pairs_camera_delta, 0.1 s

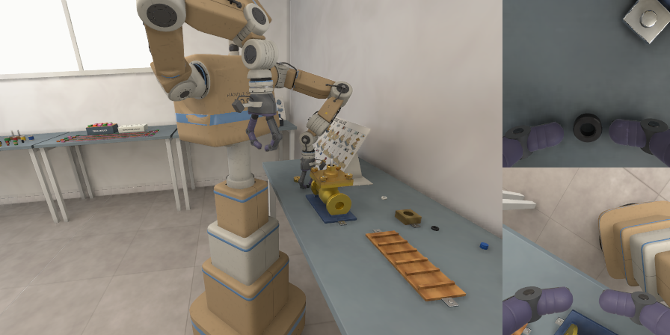R 32 -46 681, 5 94 34, -61 -24 76, 18, tips 0 -18 131, 0 17 131. L 265 91 1198, 5 94 34, -67 29 -69, 32, tips 0 25 130, 0 -24 131. Base. Camera 504, -5 -94 -34

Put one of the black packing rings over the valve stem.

R: position x=+0 y=+0 z=+0 thumb thumb_x=+0 thumb_y=-1 thumb_z=+0 index index_x=+0 index_y=+0 index_z=+0 | L: position x=+0 y=+1 z=+1 rotation rx=-0.2 ry=+0.0 rz=-0.1 grip=+1 thumb thumb_x=+0 thumb_y=+0 thumb_z=+0 index index_x=+0 index_y=+0 index_z=+1
